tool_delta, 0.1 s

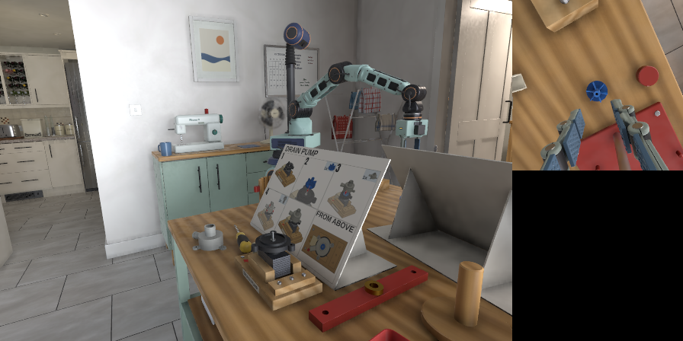R 597 233 1108, 0 100 1, 97 0 22, 40. Base. Camera 374, -1 20 98, 100 4 0

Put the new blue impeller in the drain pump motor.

R499500547500499500500 B500500500
